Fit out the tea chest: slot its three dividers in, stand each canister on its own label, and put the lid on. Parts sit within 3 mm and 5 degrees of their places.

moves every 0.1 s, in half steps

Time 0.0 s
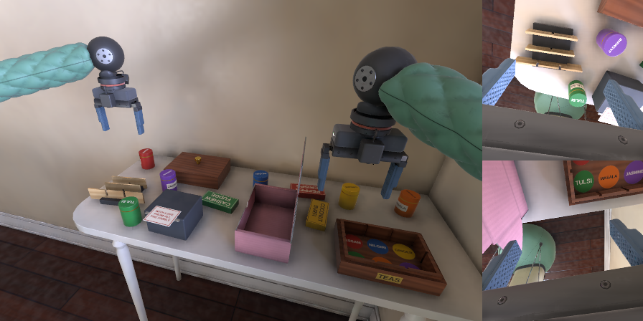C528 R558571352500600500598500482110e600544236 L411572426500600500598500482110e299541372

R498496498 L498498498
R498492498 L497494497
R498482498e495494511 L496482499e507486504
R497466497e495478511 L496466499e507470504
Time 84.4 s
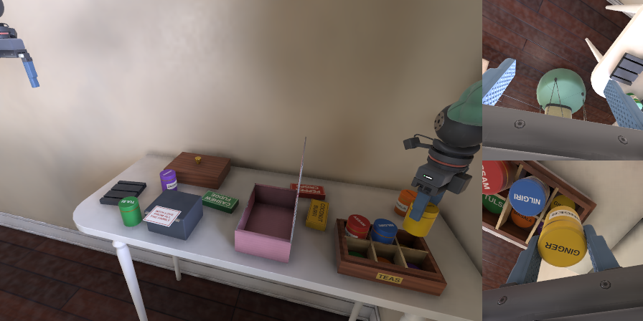C528 R607593363500600500586500551051e570454275 L329542438500600500600500504110e231511361

R498556500
R498558498500500498500
R497558497
R499546496
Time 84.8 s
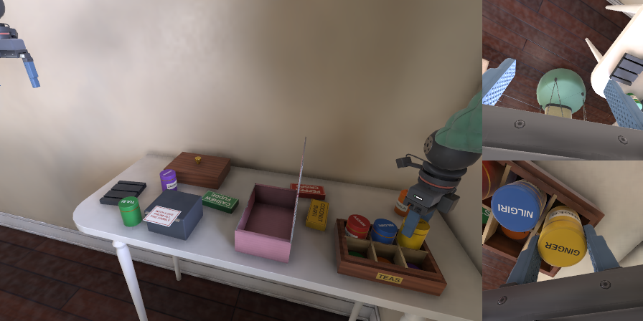C528 R607606363500600500586500551051e570462281 L329542439500600500600500503110e231511361

R498532498
R498514498
hold
hold
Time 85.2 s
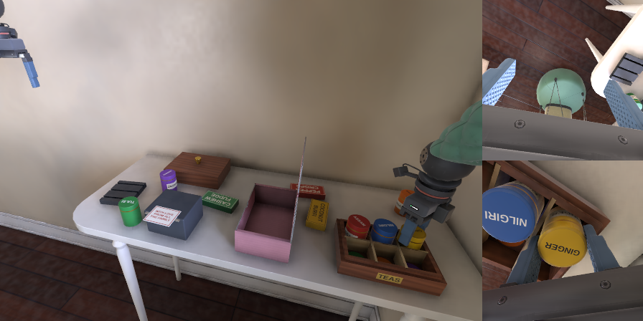C528 R607612363500600500586500551051e570465283 L329542439500600500600500503110e231511361

R498496500
R498496500500500500517
hold
hold
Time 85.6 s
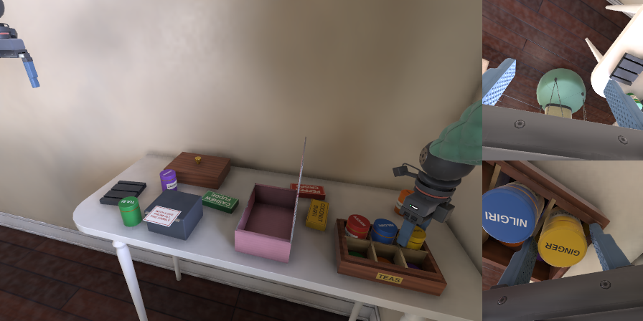C528 R607612363501600500586500551068e570465283 L329542439500600500600500503110e231511361

hold
hold
hold
R498492498
R498476498
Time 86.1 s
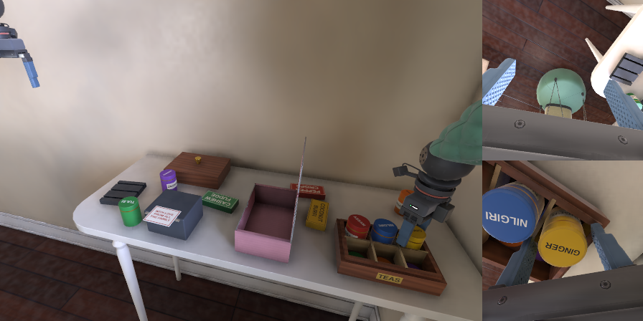C528 R607612363501600500586500551068e570465283 L329542439500600500600500504110e231511361

R496456499
R484428499
R469408501
R448400503
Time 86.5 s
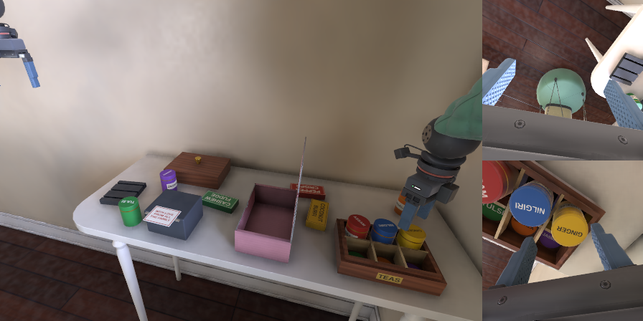C528 R603597364501600500586499551068e570456277 L329542439500600500600500504110e231511361

R433404508
R426410509e499468467
R422412510
R420416509
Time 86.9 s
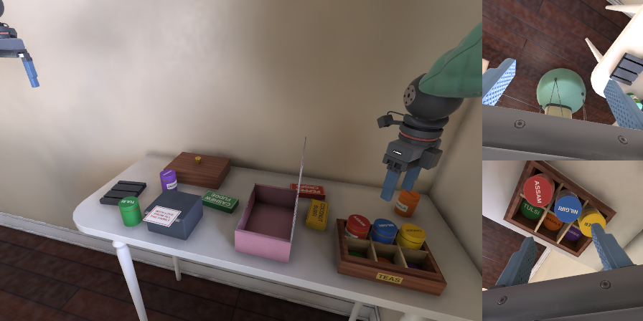C528 R590581365501600500586499551068e570446268 L329542439500600500600500504110e231511361

R416418508
R416418508
R418418509
R416418508
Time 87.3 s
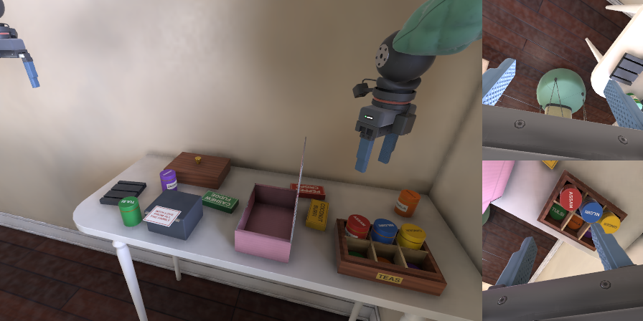C528 R571563368501600500586499551068e569438261 L329542439500600500600500503110e232511361

R416420508
R408424511
R406434510
R397450512e504516509
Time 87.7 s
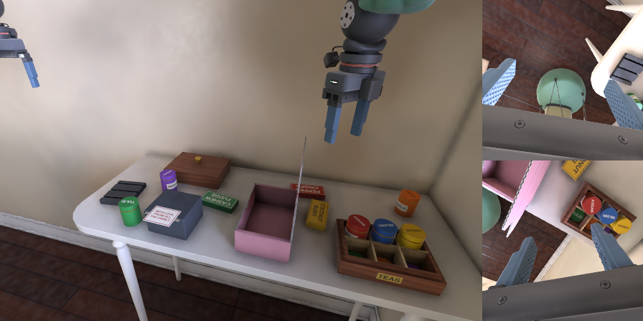C528 R555550370501600500586499551068e568434258 L329542439500600500600500504110e232511361

R391468513e507528524
R386488514e510538539
R391504513e510542549
R389524513e509556561
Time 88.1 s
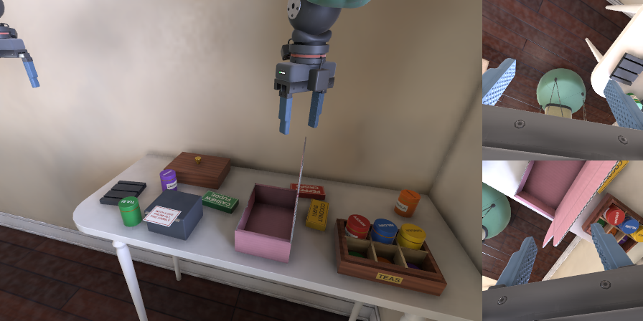C528 R530547373501600500586499551068e569439263 L329542439500600500600500504110e232511361

R393536511
R395542512
R393546511
R395546510
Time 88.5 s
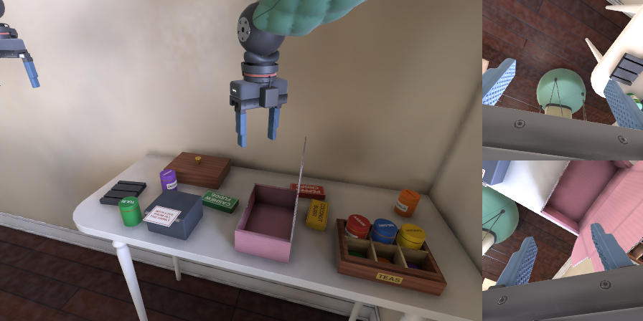C528 R508557376501600500586499551068e570451275 L329542439500600500600500503110e232511361

R393548511
R395546512
R395546512
R395546512
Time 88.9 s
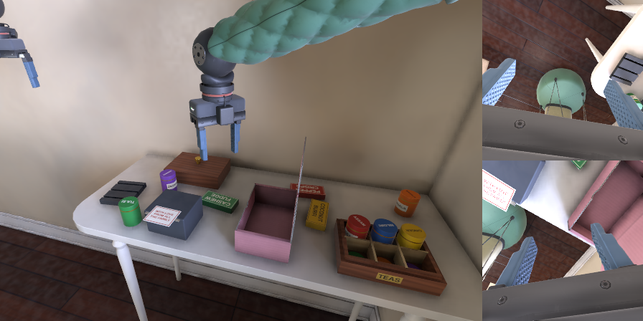C528 R487567379501600500586499551068e569466290 L329542439500600500600500503110e232511361

R395548510
R395548510e469590587
R397546510e463588586
R397544512e457588585
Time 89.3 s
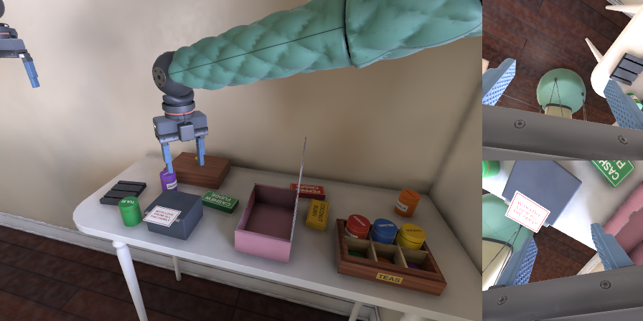C528 R466578381501600500586499551068e563484307 L329542439500600500600500503110e232511361

R397546512e451590582
R397548512e448588579
R395550512
R397548510
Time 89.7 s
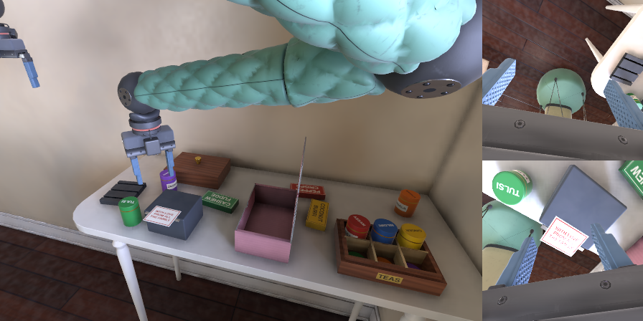C528 R447587384501600500586500551068e553501322 L329542439500600500600500503110e232511361

R399550511
R406552510
R412552509
R435544506
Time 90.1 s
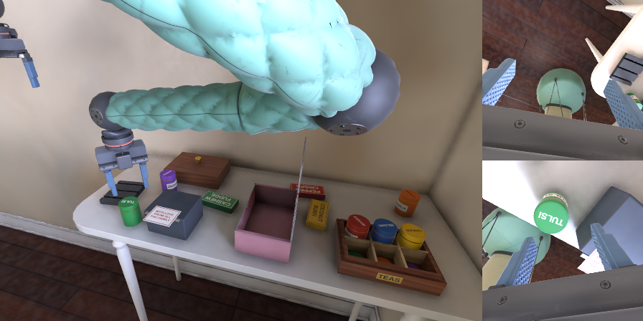C528 R428598387501600500586500551068e539518333 L329542439500600500600500503110e232511361

R463532502
R486518499
hold
R500498498
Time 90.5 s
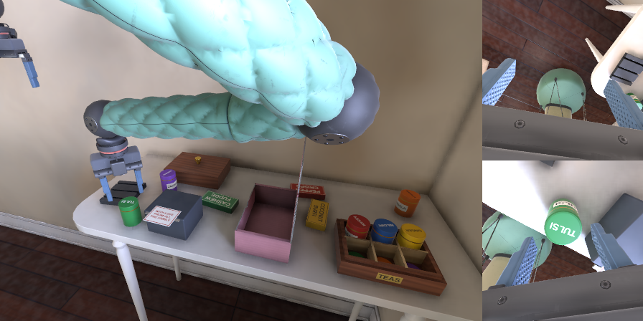C528 R423603387501600500586499551068e535522335 L329542439500600500600500503110e232511361

hold
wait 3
R500498498
hold
hold
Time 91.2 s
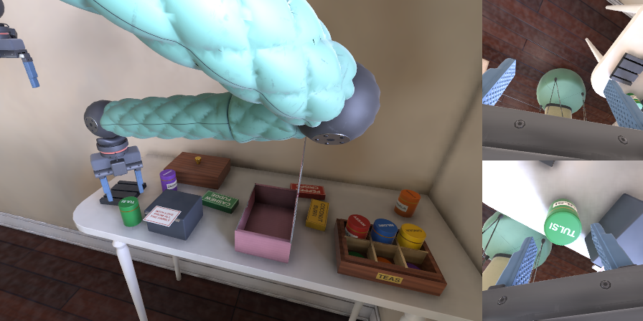C528 R423603387501600500586500551068e535522335 L329542439500600500600500504110e232511361

hold
R498508498
R498522498e492506507
R498540498500500502500
R500546498
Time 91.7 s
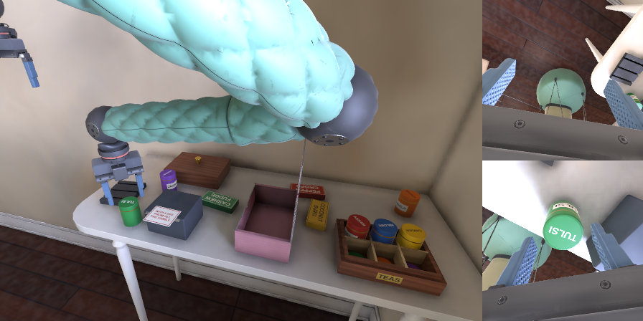C528 R423608387500600500586500551068e534523335 L329542439500600500600500504110e232511361

R500542498
R500528498
R498512498
hold
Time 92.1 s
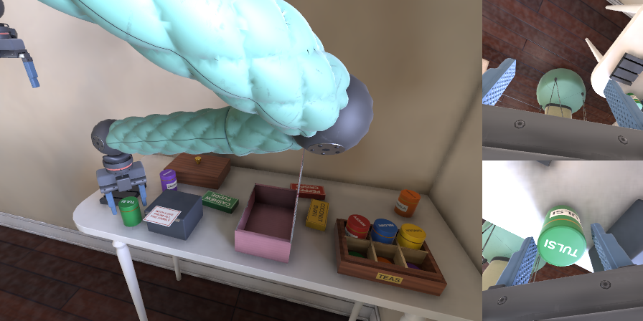C528 R424615387500600500586500551068e533526334 L329542439500600500600500503110e232511361

R498498498
hold
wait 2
R498496498502500500474
hold
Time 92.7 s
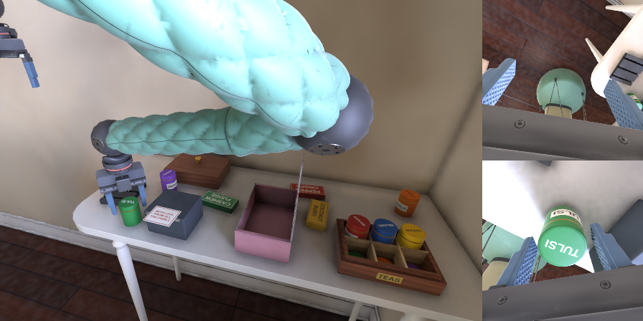C528 R423615387500600500586500551067e533526334 L329542439500600500600500504110e232511361

hold
hold
R500486500
R500468500
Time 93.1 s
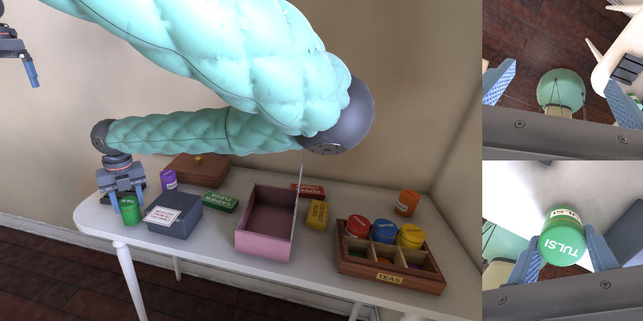C528 R424613387499600500586500551051e534526334 L329542439500600500600500503110e232511361

R505440497
R511414494
R526400491e530450502
R541398489e538440494
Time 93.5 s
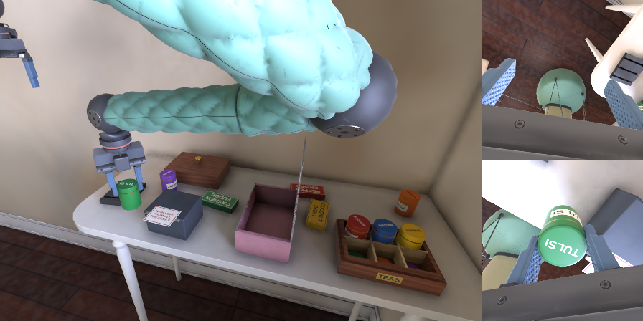C528 R426599386499600501586500551051e539519334 L329542439500600500600500503110e232511361

R558400486e547432480
R569410484
R580420481
R589426478
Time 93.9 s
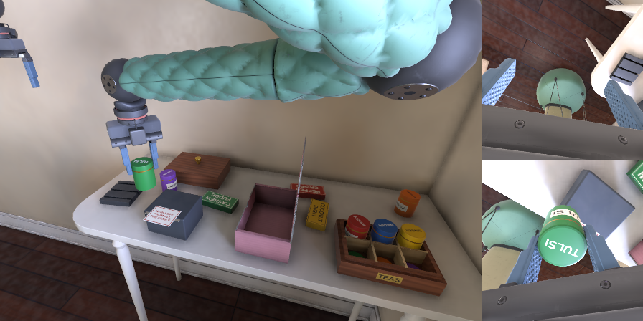C528 R440580383499600501586500551051e551503325 L329542439500600500600500503110e232511361

R591438477
R595444478
R595446478
R597448478
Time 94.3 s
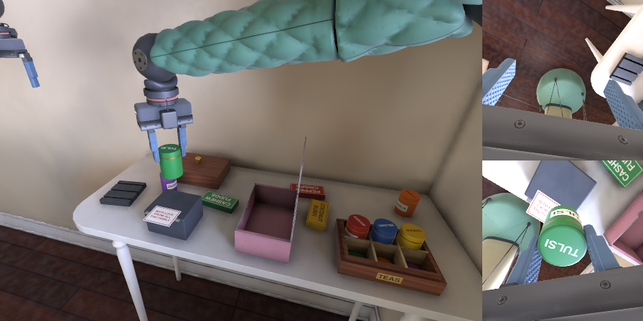C528 R463567379499600501586500551051e562485309 L329542439500600500600500504110e232511361

R597448476
R597448476
R599446477
R599446477
